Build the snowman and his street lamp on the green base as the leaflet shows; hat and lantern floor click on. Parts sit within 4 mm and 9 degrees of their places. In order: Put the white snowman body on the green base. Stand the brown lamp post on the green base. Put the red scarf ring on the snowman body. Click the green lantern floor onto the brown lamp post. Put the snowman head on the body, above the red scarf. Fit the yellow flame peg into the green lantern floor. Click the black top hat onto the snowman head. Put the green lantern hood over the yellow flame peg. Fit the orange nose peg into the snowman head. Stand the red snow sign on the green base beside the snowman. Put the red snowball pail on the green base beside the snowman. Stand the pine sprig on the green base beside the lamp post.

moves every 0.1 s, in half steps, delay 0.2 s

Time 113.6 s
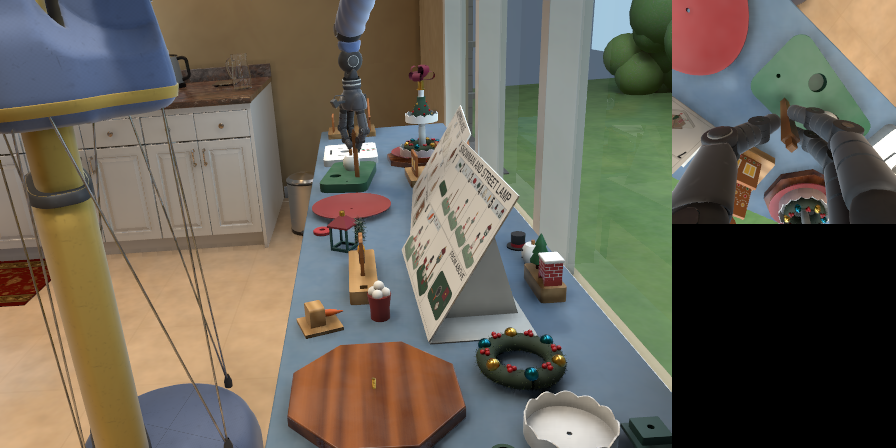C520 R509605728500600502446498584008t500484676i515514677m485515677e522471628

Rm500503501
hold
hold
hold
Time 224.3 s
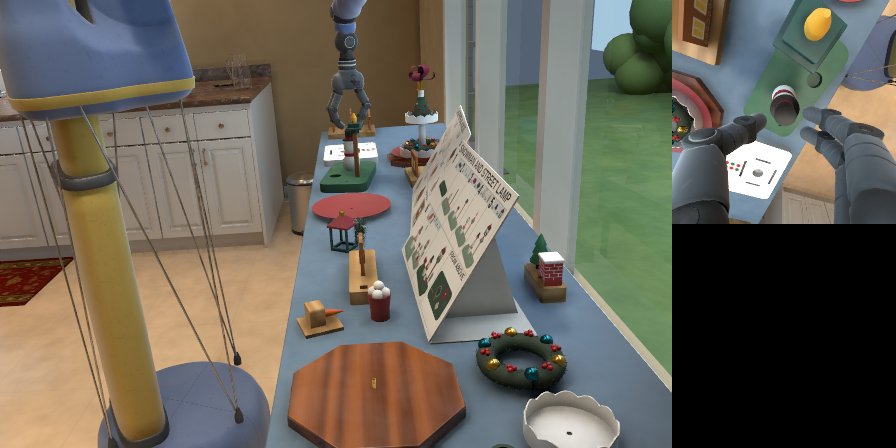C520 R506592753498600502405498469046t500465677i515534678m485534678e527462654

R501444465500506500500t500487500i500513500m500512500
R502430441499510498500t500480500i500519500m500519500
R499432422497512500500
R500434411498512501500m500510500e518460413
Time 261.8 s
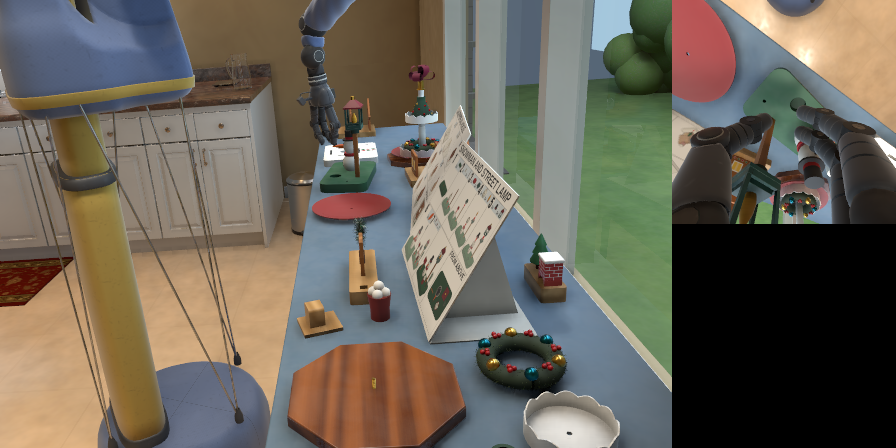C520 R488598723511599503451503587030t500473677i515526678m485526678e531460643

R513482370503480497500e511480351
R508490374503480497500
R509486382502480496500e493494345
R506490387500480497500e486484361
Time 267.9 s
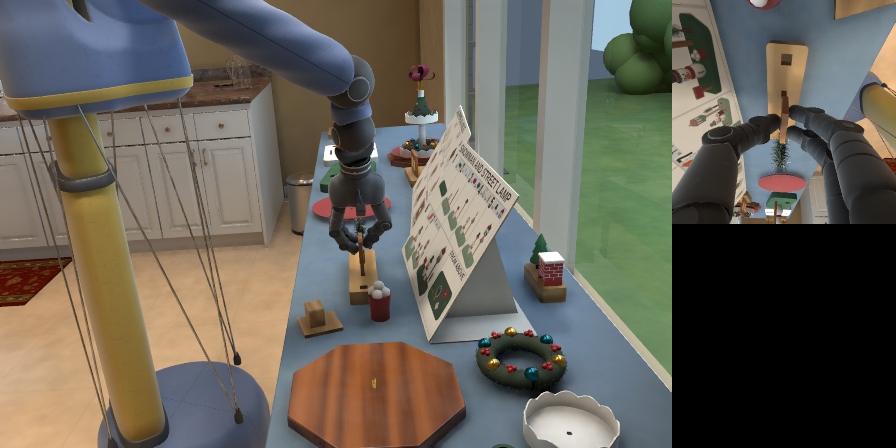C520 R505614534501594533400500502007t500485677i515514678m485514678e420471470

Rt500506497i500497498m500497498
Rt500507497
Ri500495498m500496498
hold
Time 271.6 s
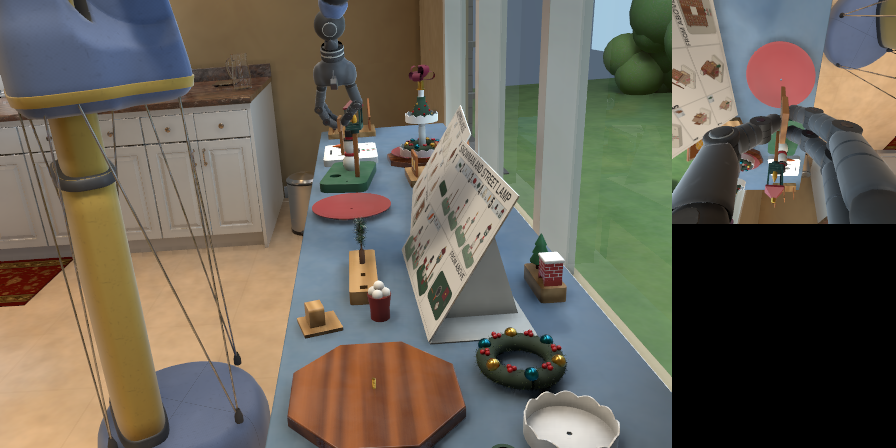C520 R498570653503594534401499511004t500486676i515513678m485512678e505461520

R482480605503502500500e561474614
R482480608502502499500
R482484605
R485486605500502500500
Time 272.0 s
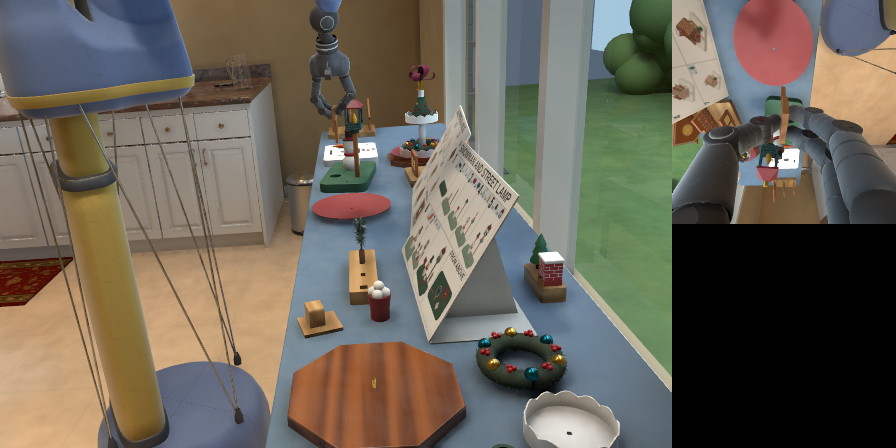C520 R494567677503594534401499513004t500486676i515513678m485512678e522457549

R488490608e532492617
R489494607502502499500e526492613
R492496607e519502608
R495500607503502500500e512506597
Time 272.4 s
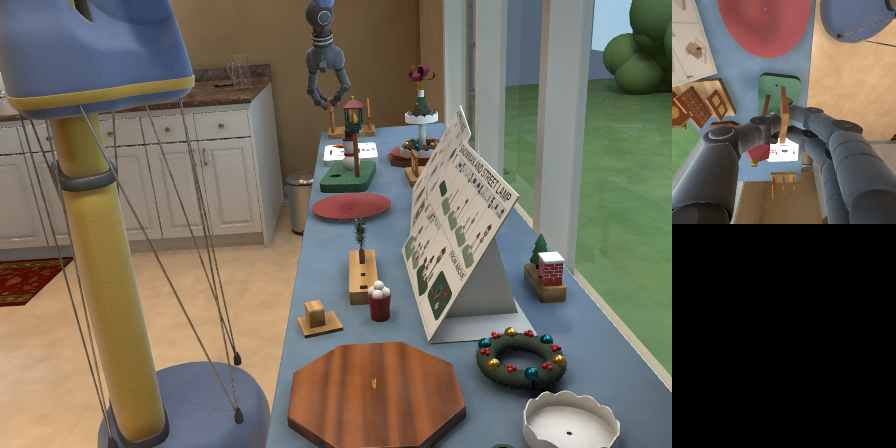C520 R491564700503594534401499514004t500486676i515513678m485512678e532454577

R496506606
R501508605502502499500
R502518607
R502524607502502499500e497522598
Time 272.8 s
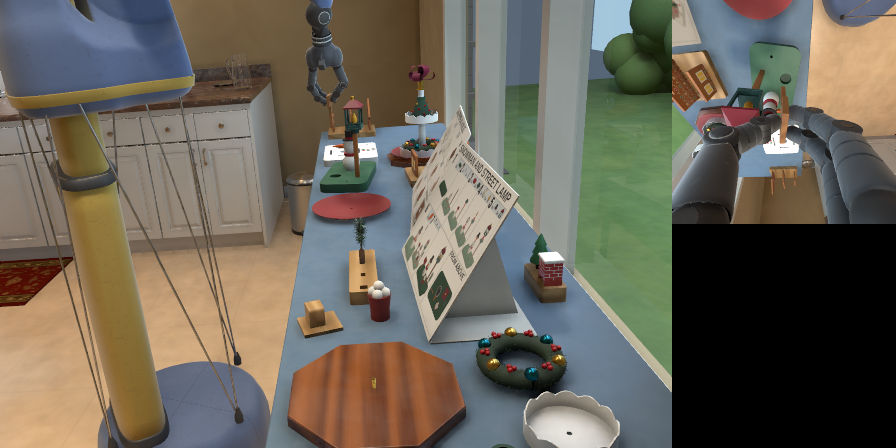C520 R491565724504594534401498515004t500486676i515513678m485512678e535454603

R505532601502504499500e493524590
R508538598e491534582
R507548591503502500500
R508558586
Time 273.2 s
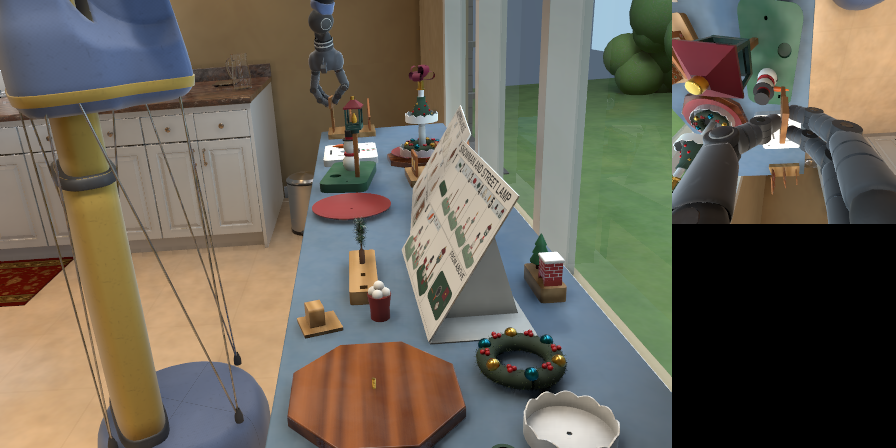C520 R492571748504594534401498517004t500486676i515513678m485512678e534458626

R507574573502502499500e484552564
R509582563
R505592546
R504592529502502499500
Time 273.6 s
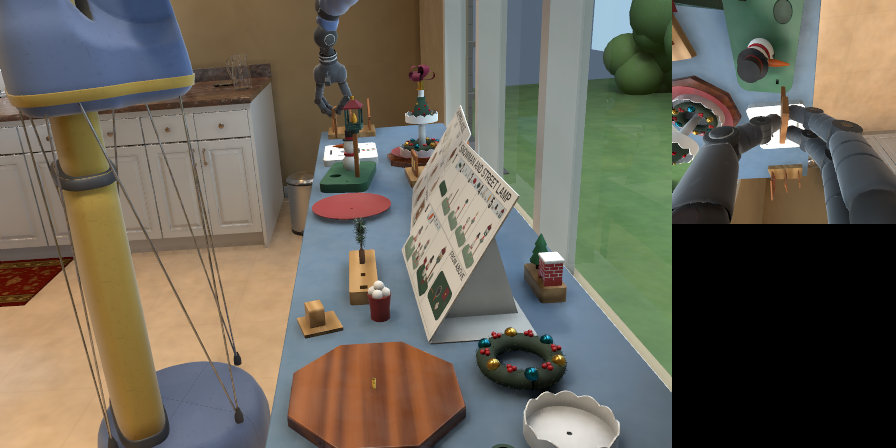C520 R494582765504594534402497518004t500486676i515513678m485512678e531468643

R500578513e489556512
R501558502e493540504
R499530498e497522497
hold
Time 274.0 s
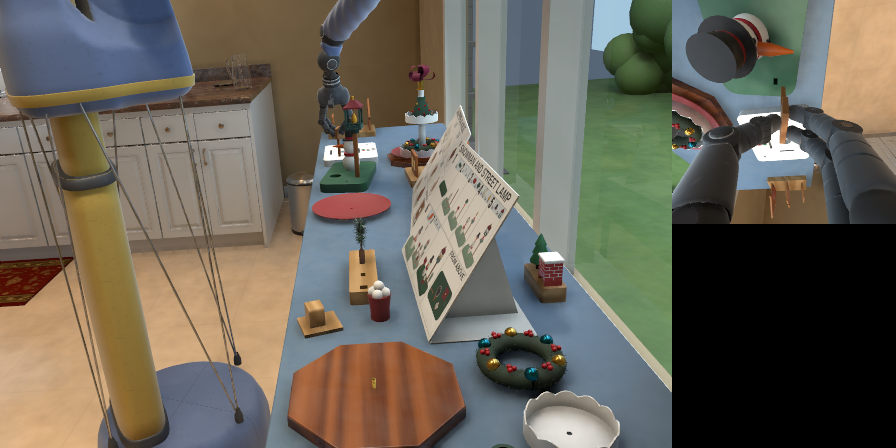C520 R495603774504594534402498519004t500486676i515513678m485512678e527481651

hold
hold
hold
hold
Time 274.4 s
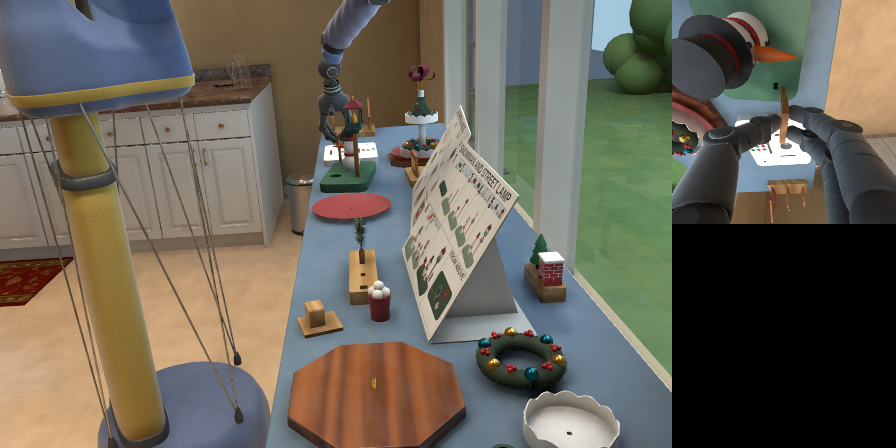C520 R495607774505594535402498519004t500486676i515513678m485512678e527484651

R496498498
hold
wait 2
R507498499498498501500
R519498497498498504500
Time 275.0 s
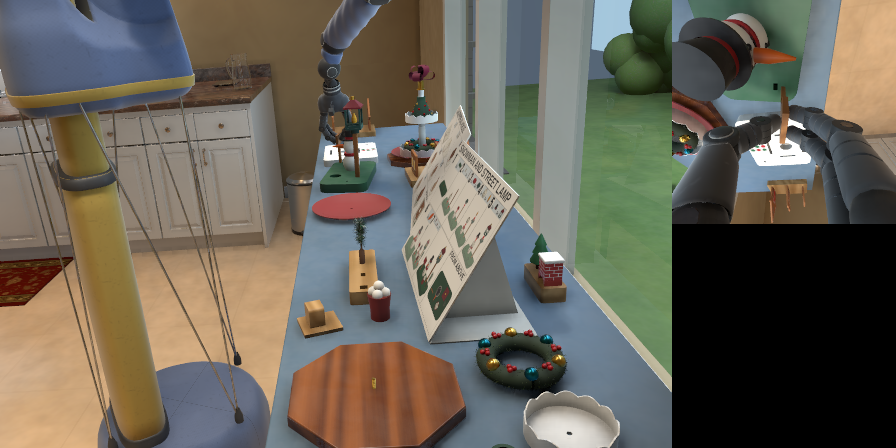C520 R495607774505594535402498519004t500486676i515513678m485512678e527484650

R519498497498498504500
R513500497
R504500499
R500502500
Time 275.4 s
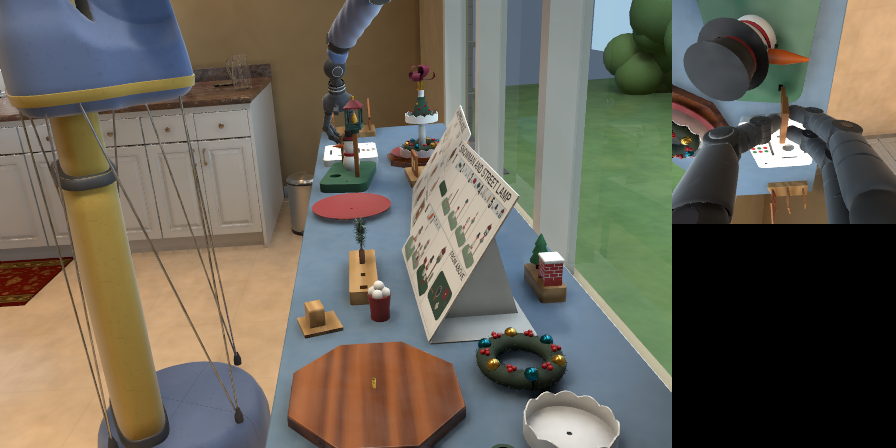C520 R499608773502594534402496518004t500486676i515513678m485512678e527483649

R498502501
R497502500
R497504500
R497506500
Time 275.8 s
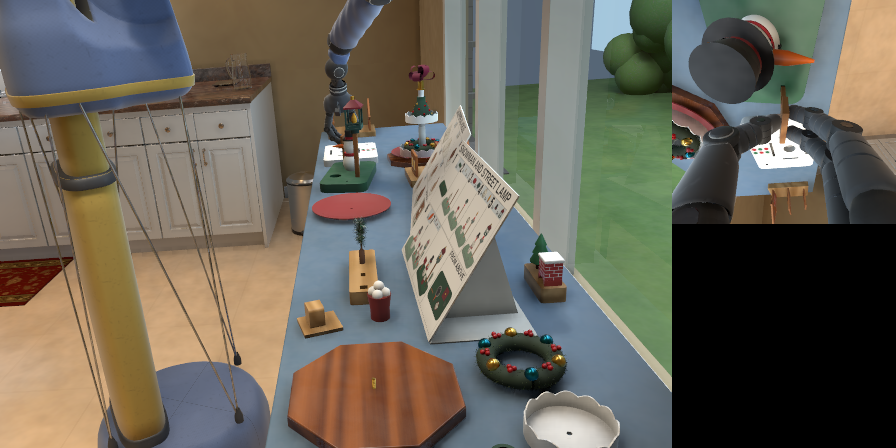C520 R499609773502594534402496518004t500486676i515513678m485512678e527484649

R498504501
R498504501
hold
hold
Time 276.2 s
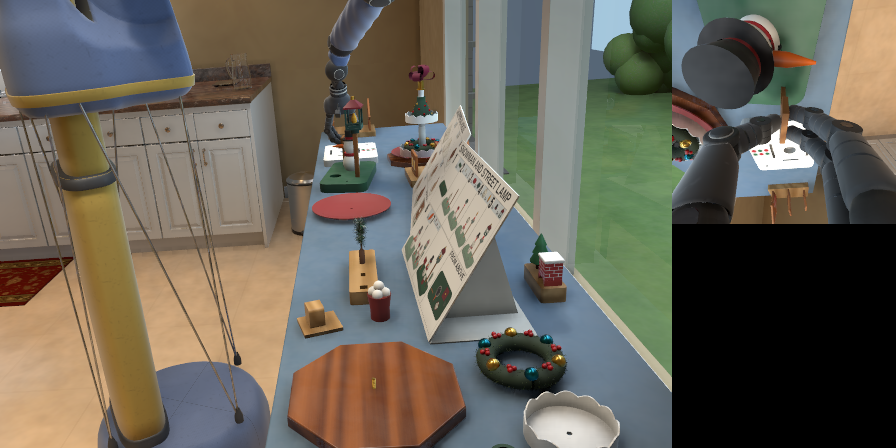C520 R499610773502594534402496518004t500486676i515513678m485512678e527485649

hold
R497504500
R497510500
R496512501
R496510501
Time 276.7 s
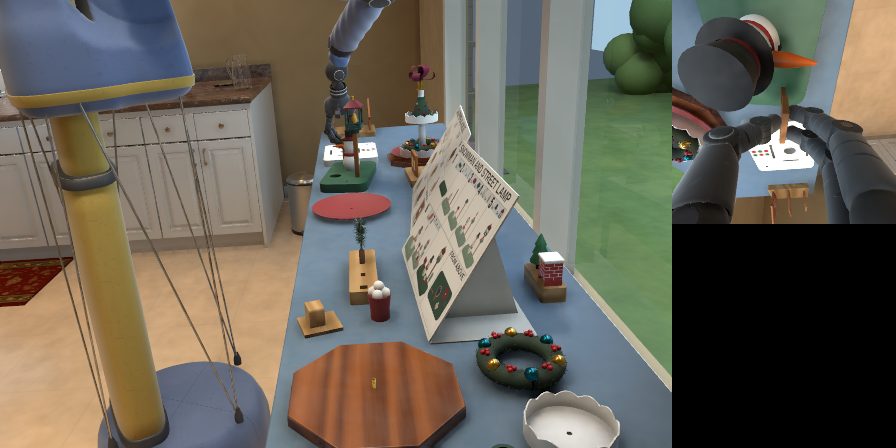C520 R499611773502594533402496518004t500486676i515513678m485512678e527485649

R497508500
R497506500
hold
hold
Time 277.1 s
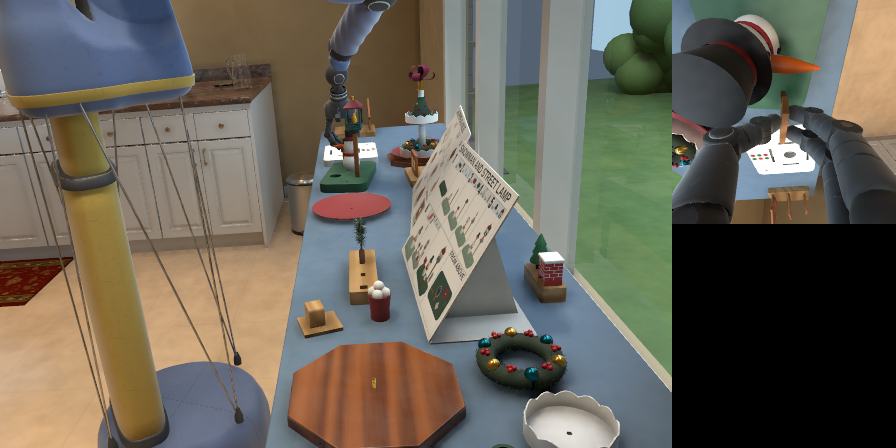C520 R499614773502594533402496518004t500486676i515513678m485512678e526487649

R497500503t500504499i500496499m500497499
Rt500501500i500499500m500499500
Rt500499500i500501500m500501500
R497500500t500498500i500502500m500502500
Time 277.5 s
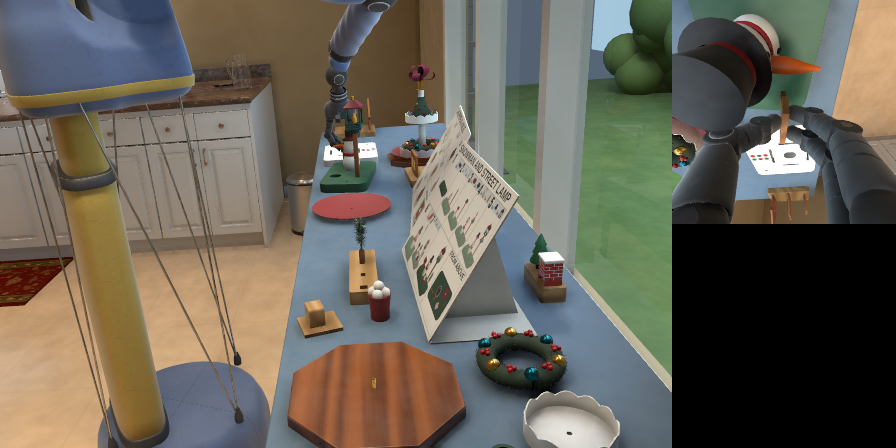C520 R499614773502594534402496518004t500486676i515513678m485512678e526488649

Rt500497500i500504500m500504500
Rt500496500i500505500m500505500
Rt500493500i500508500m500508500
hold
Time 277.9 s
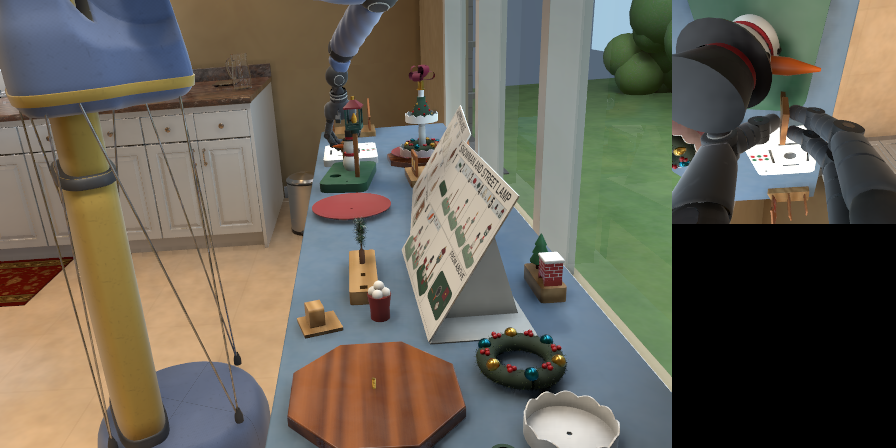C520 R499614773502594533402496518010t500483676i515515678m485515678e526488649

hold
Rt500498500
hold
hold
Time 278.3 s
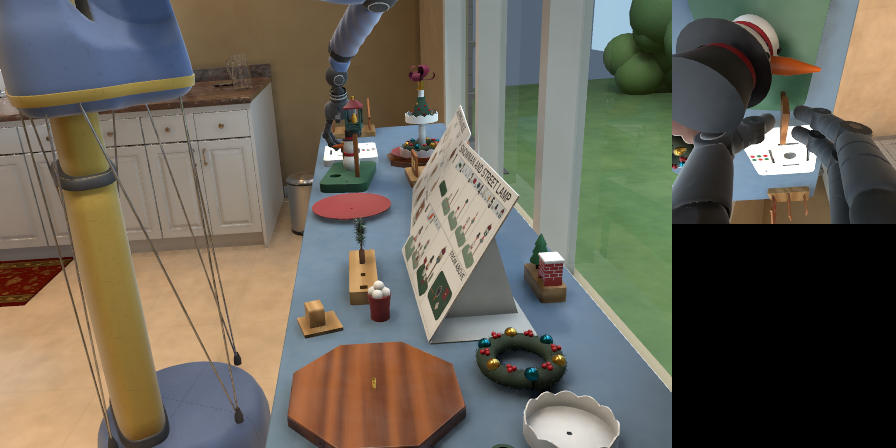C520 R499614773502594533402496518022t500477676i515522678m485522678e526488649

R498494501
R498476501
R497456500e506470500
R497450500
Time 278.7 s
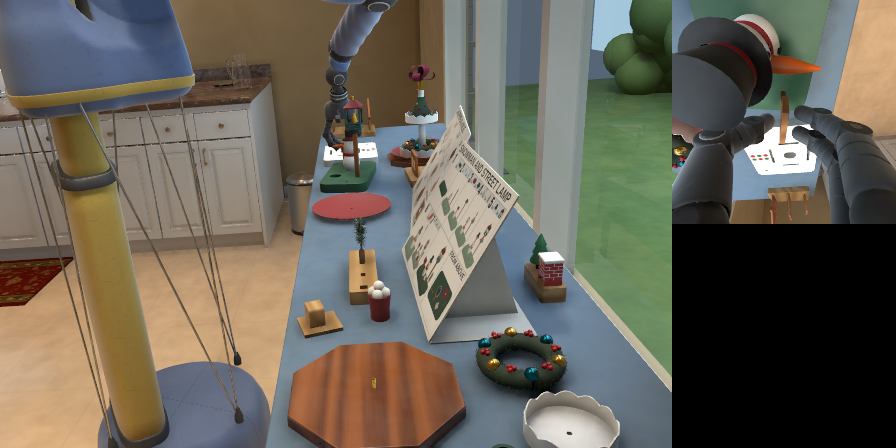C520 R499614773502594533402496518024t500476676i515522678m485522678e526488649

R497460500
R497478500
hold
hold
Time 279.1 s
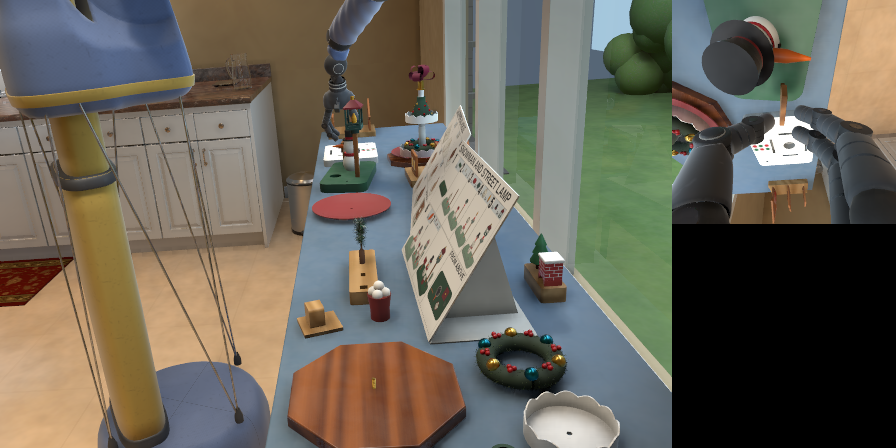C520 R499605773502594534402496518024t500476676i515522678m485522678e528482648

R497498503
hold
hold
R497466497t500491500i500509500m500509500
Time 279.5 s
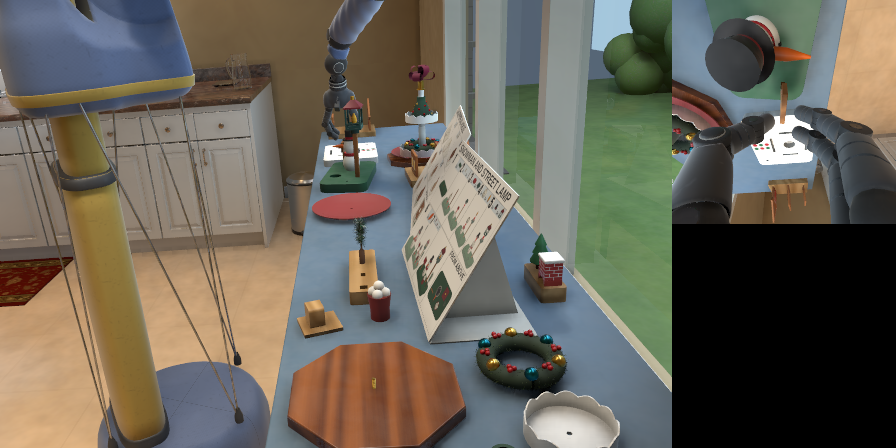C520 R499604773502594534402496518024t500476676i515522678m485522678e528481648

R498432494499500498500t500483500i500517500m500517500
R500402484t500479500i500521500m500521500e513436481
R499388472e515424469
R505382454
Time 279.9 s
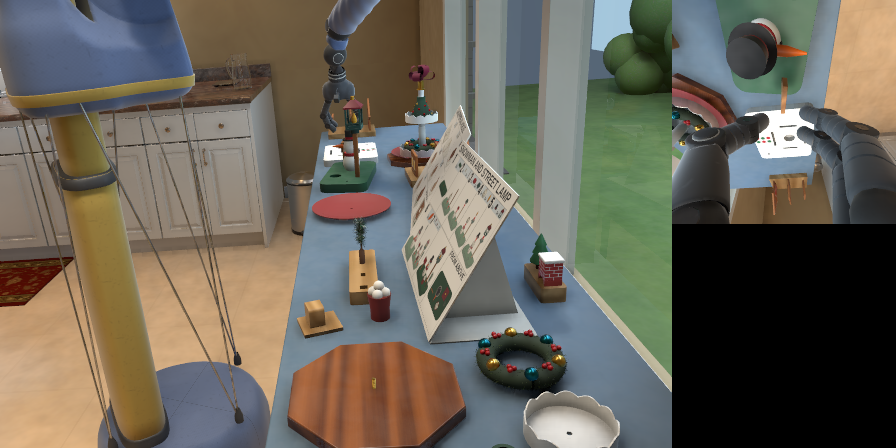C520 R499595772503594533402496518045t500465677i515533678m485532678e529477647

R506386434497500500500
R508400414496500501500
R510414402e513442405
R510432389e510452389
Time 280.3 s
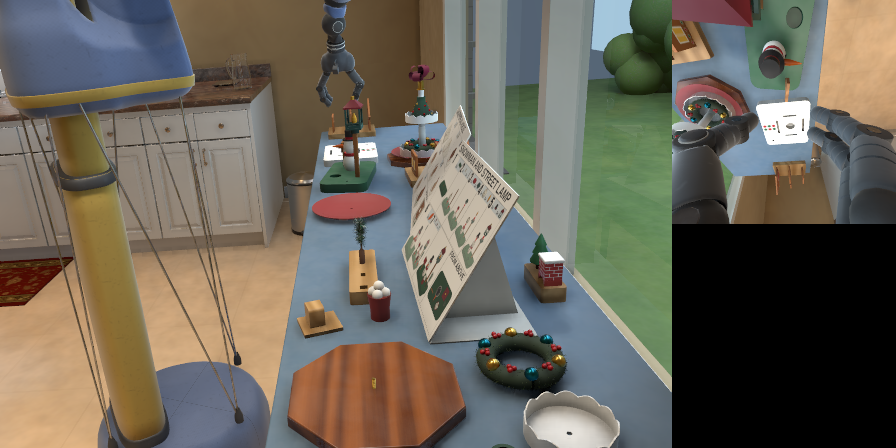C520 R501570760503594533402497518067t500454676i515544678m485544678e532460636

R509446382496500501500e506464381
R508458374e499472377
R508470372
R507482370496500501500
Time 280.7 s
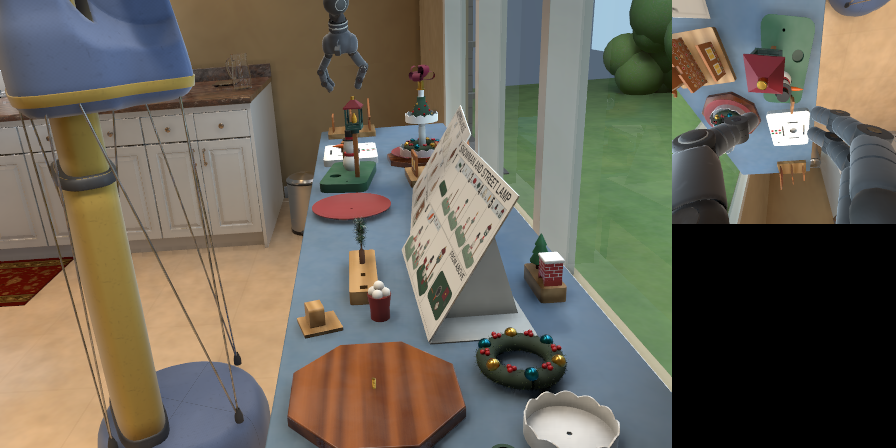C520 R503557738503595532402497518068t500454676i515544678m485544678e535449612

R506490369
R504500370e474506362
R503508368496500501500e466506363
R501514370e458514362
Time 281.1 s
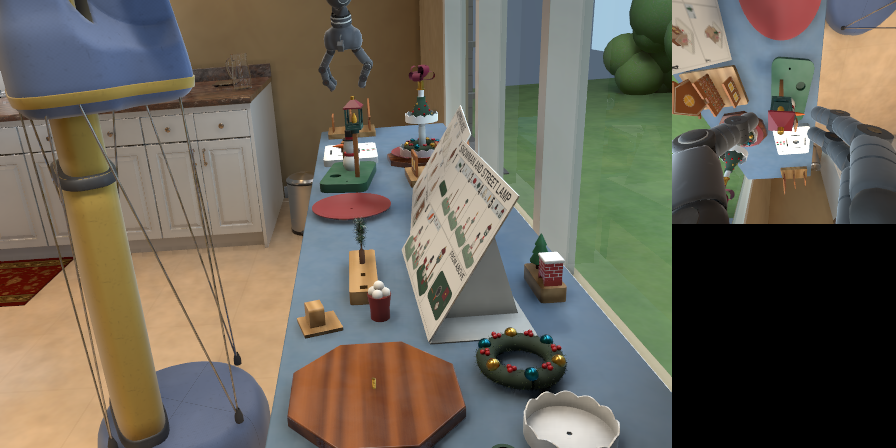C520 R506553706503595531402497518068t500454676i515544678m485544678e532447583

R501520370497502500500e448522360
R500524371496502498500e442526362
R498528372e433528367
R498532375496500501500e426528371
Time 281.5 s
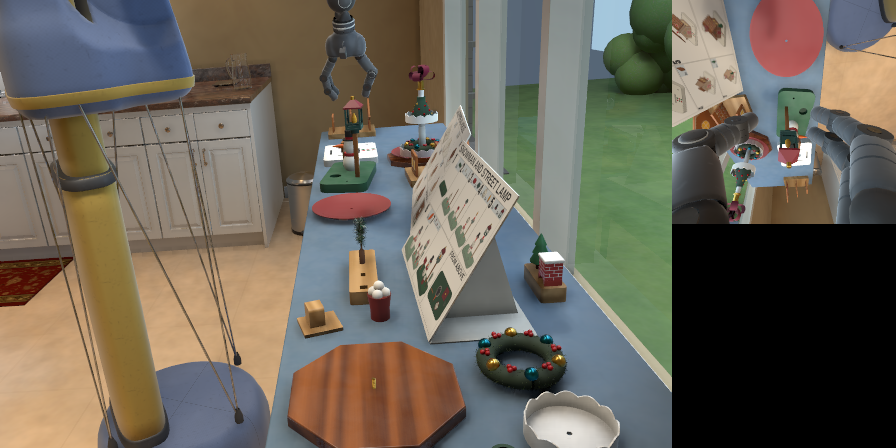C520 R507556681503595530402497519068t500454676i515544678m485544678e523450552

R498534375e415532373
R495534378497500500500e406532375
R495536378497500500500e400528383
R498536378497500500500
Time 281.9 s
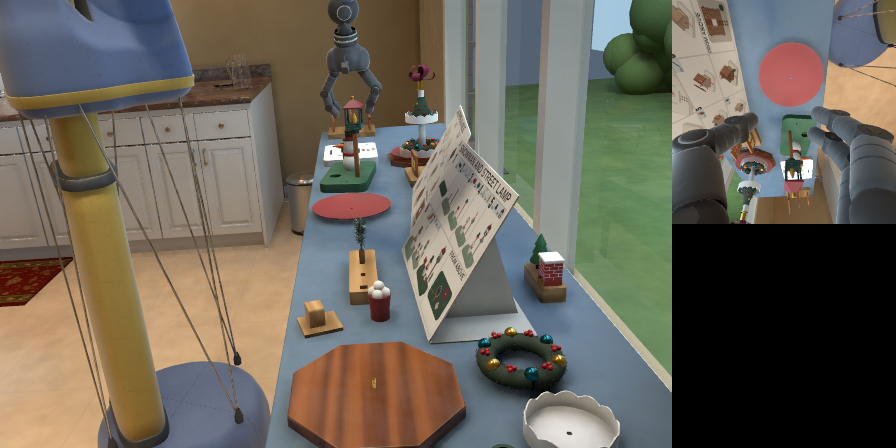C520 R507565648503596528402498519068t500454676i515544678m485544678e507456524

R497540376
R497538376497502500500
R497536376
R496536379496500498500
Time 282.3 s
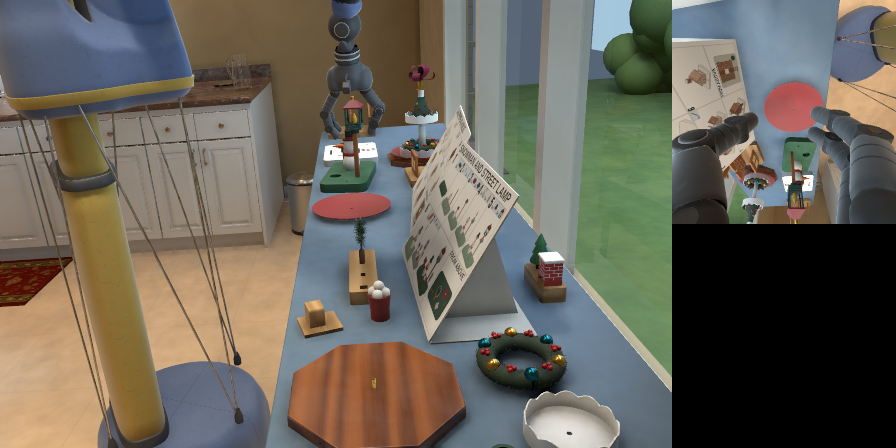C520 R507572624503596527402498519068t500454676i515544678m485544678e484462499

R498534378
R498534375497500500500e385512446
R499530377
R501526375497502500500
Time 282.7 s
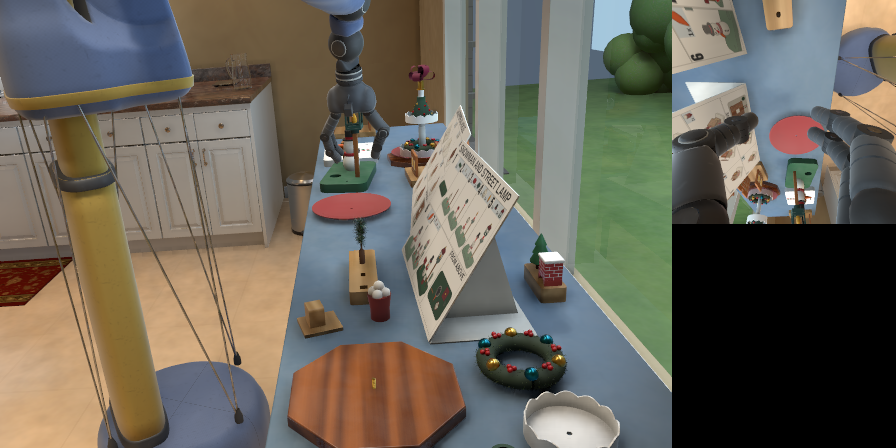C520 R507582592504597525402499519068t500454676i515544678m485544678e458465483

R501524372e403504467
R503520371e413504475
R504516373496500498500e422500480
R504514373e434496485
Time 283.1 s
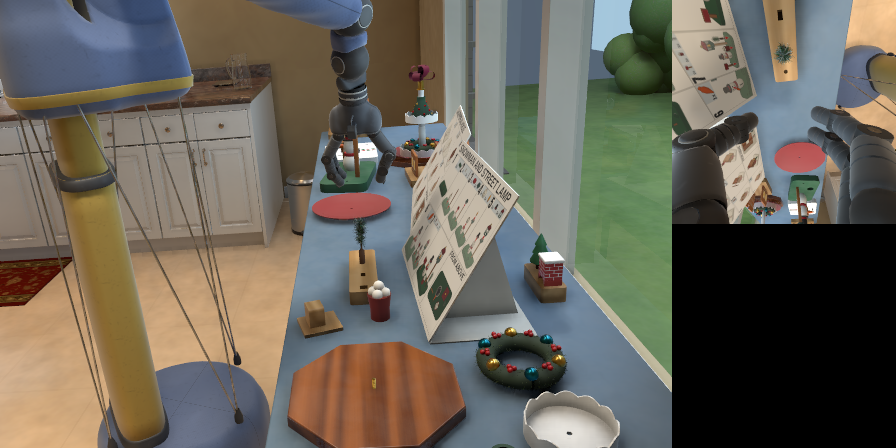C520 R508589564504597524402499520068t500454676i515544678m485544678e435466473

R504516373e446496489
R507516373e455496491
R507520373497502500500e466498495
R508528374e477496498
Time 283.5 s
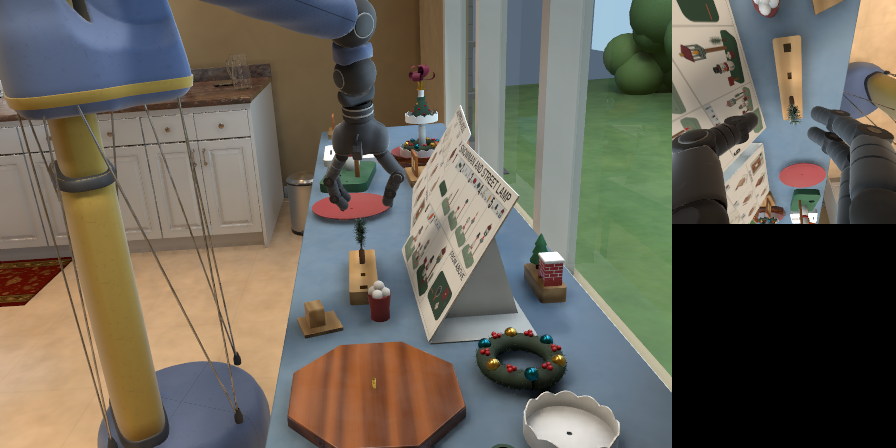C520 R509593535504597523402499520068t500454676i515544678m485544678e418466470

R509536382e497496500
R507556404496500498500e515500503
R505568432e532508504
R503564463e536510506
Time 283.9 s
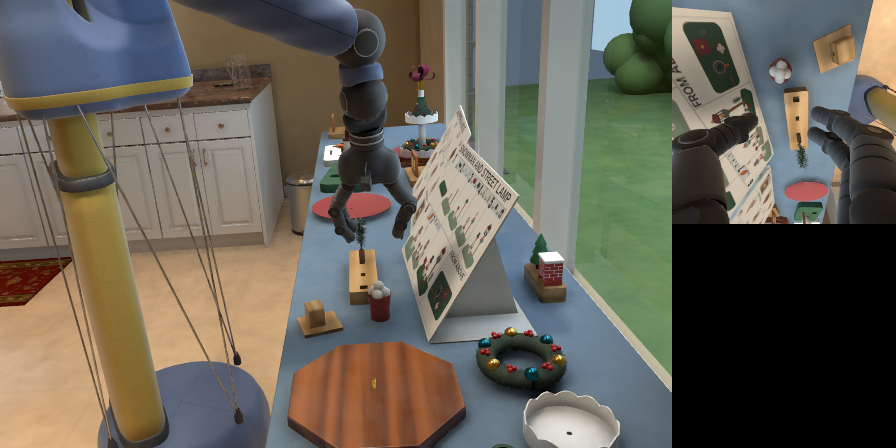C520 R511600508504597522402499520068t500454676i515544678m485544678e413465469

R502550490e536510506
R498528501
hold
hold
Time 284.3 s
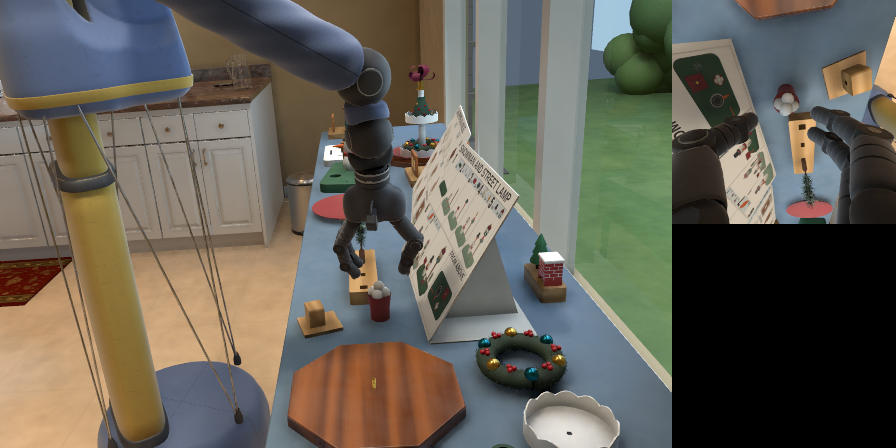C520 R512614500504598521402500520068t500454676i515544678m485544678e418466470

hold
hold
hold
R500498503
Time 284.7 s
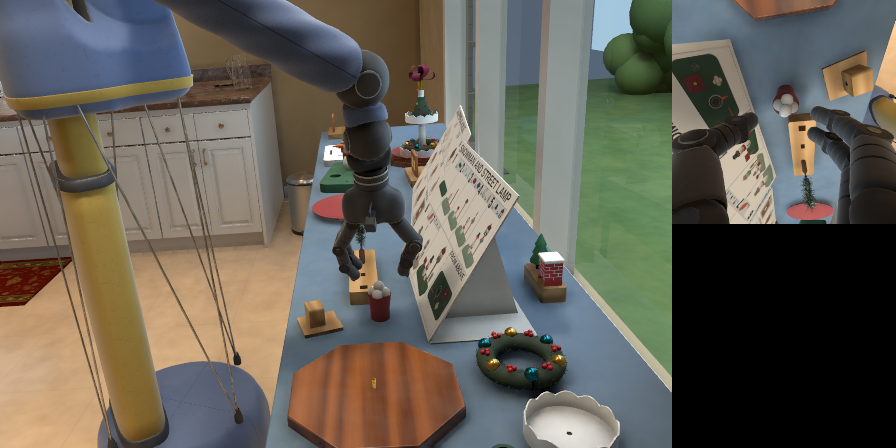C520 R512614500504598521402500520068t500454676i515544678m485544678e418466470

R501498504
hold
hold
hold
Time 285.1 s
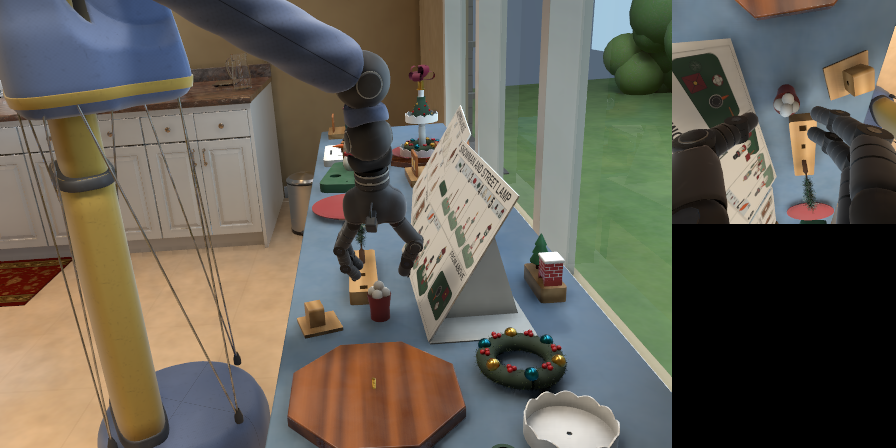C520 R512614501505598521402500520068t500454676i515544678m485544678e419466470

R497516500t500505500i500495500m500495500
R497538500
R496550501t500505500i500495500m500495500e539510509
R497552503t500505500i500495500m500495500e549504511
R497542500t500505500i500495500m500495500e556488513
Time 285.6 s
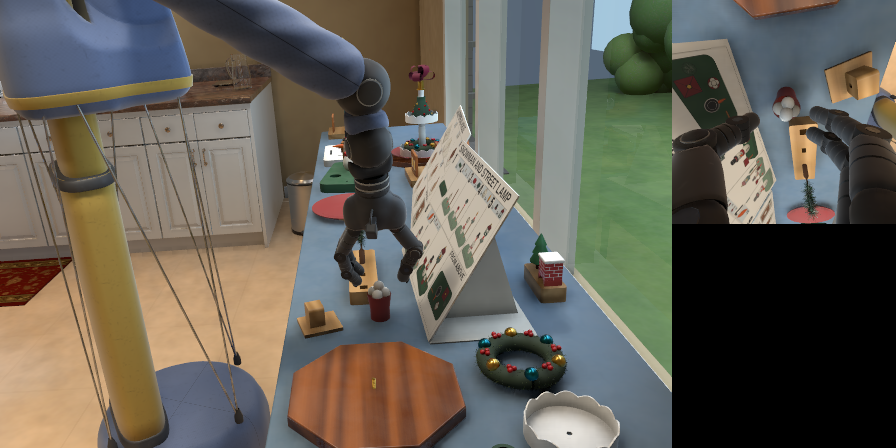C520 R512619500504598521402500520062t500457677i515541678m485541678e422467470

R496528501t500505500i500495500m500495500e550482512
R497514503t500505500i500495500m500495500
Rt500505500i500495500m500495500
Rt500505500i500495500m500495500
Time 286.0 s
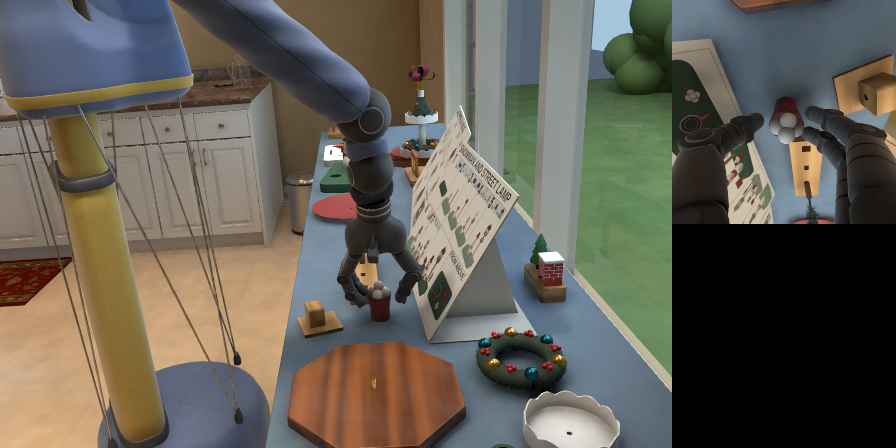C520 R512629500504598521402500520051t500463677i515536678m485536678e431465472

Rt500505500i500495500m500495500
Rt500505500i500495500m500495500
Rt500505500i500495500m500495500
Rt500499500i500495500m500501500
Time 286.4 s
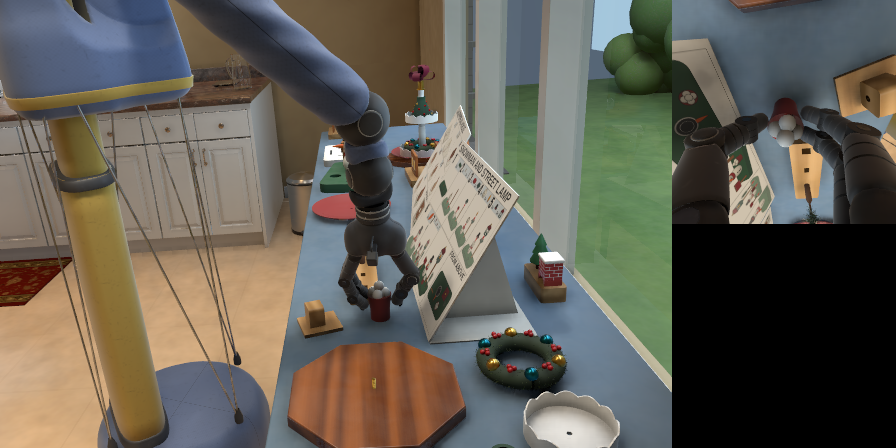C520 R512629500504598521402500520040t500468677i515531678m485530678e431465472

Rt500502499i500499499m500498499
Rt500507498i500496499m500495499
Rt500512497i500494498m500492498
Rt500510498i500495499m500493499
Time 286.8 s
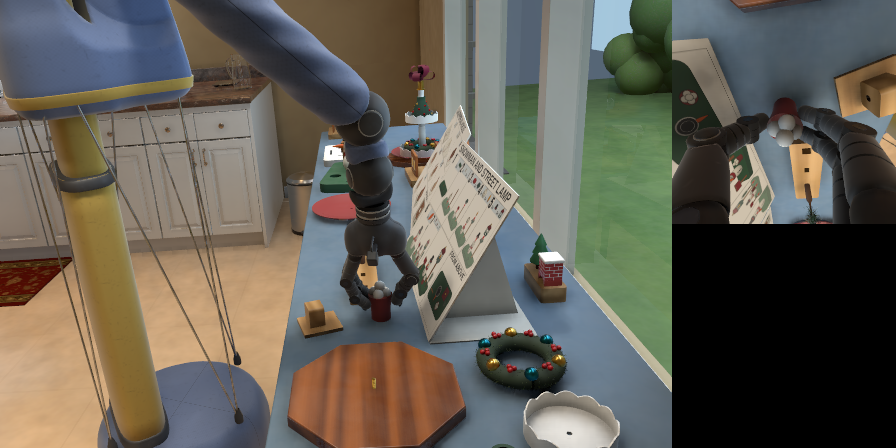C520 R512629500505598521402500520037t500469677i515527678m485529678e431465472

Ri500494498m500493498
hold
hold
R497496500
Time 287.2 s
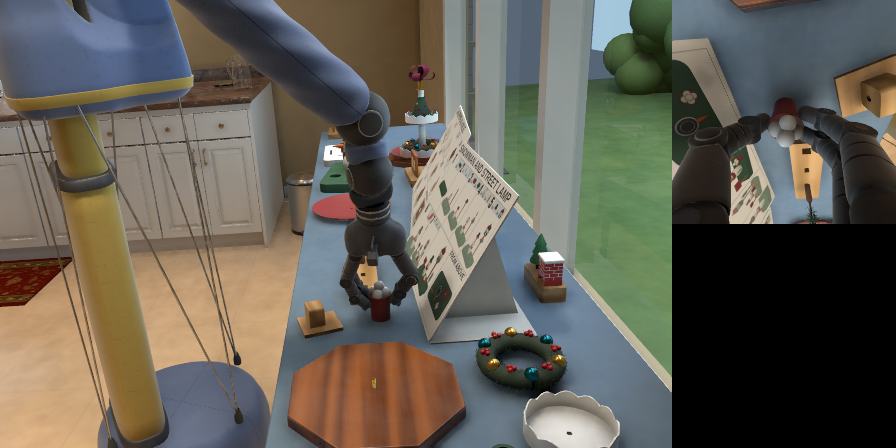C520 R512629500505598521402500520034t500472677i515528678m485529678e431465472

hold
R496496501
hold
hold
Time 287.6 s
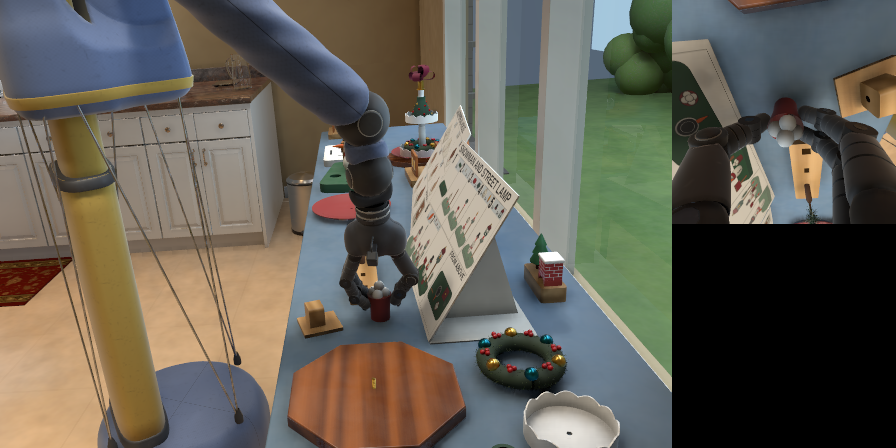C520 R512629500505598521402500520034t500471677i515527678m485529678e431465472

R498496501
R500482503e510492502
R501458507500502500500e504476499
R505442525e495480497
R515432551500504500500
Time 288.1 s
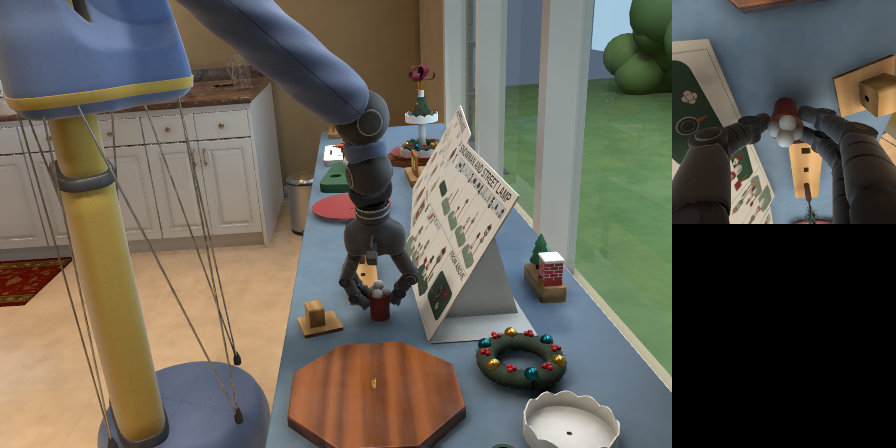C520 R512629500505598521402500520034t500471677i515527678m485529678e431464472

R526430570500506500500t500509497i500493498m500492498
R528438582498506501500t500511497m500491498
R529444589498506501500t500512496i500491498m500490498e524506506
R527448593501506502500e526512506
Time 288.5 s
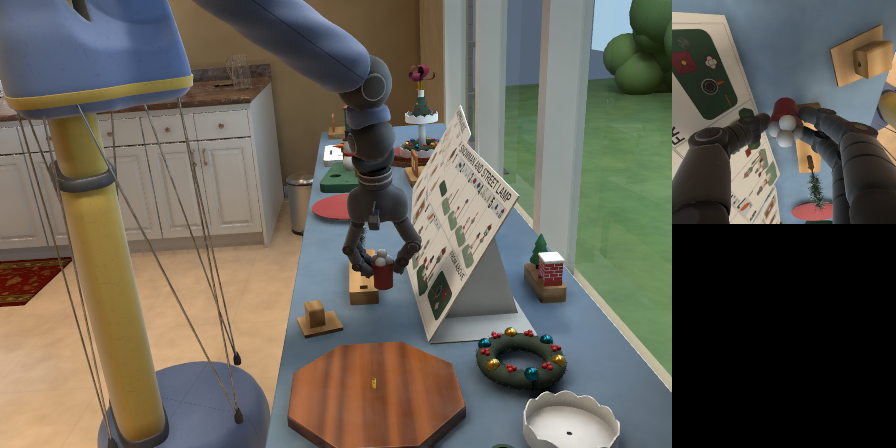C520 R515614510506598520403501524034t500471677i515527678m485529678e428460471

R525452594501506502500e532512510
R520456594501508502500m500490497
R517460596500508500500
R515462600500508500500
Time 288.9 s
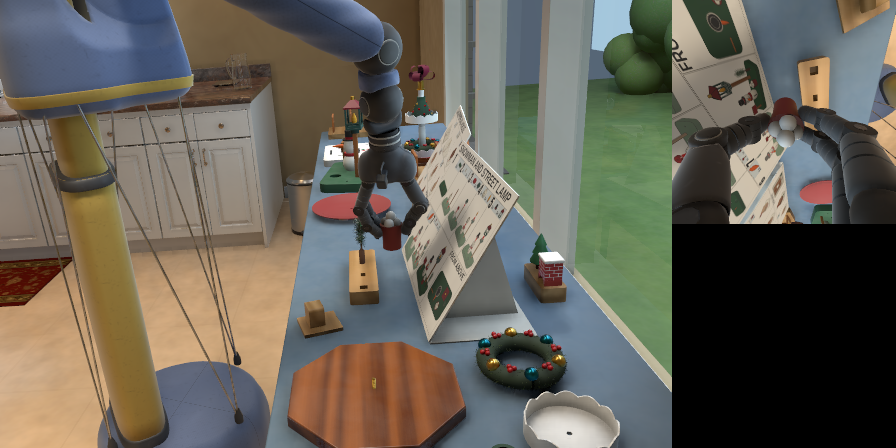C520 R521604527506598520404500528034t500472676i515527678m485529678e432462473

R511464602500508500500
R508468601501508502500e551510519
R505472604503508500500e555510521
R501476605502510499500e558506524
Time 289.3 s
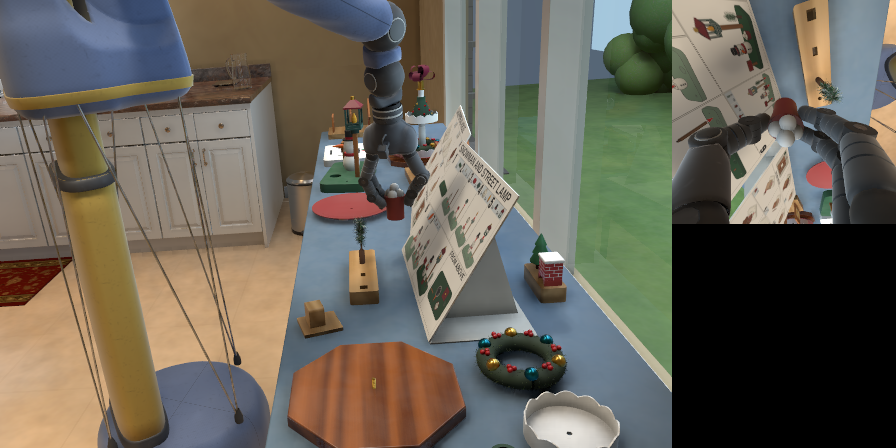C520 R526595551507598519406500535034t500472676i515527678m485528678e442462476

R492480604500510500500
R488484605500508500500
R482490605500508500500
R476494605500510500500
